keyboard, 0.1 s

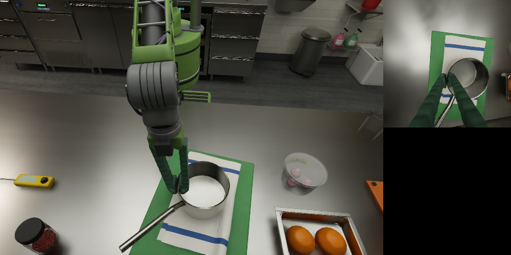R -27 528 303, 10 100 -1, 99 -10 -4, 2. Camera 611, 1 71 70, 100 -2 0

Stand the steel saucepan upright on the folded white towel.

> z38
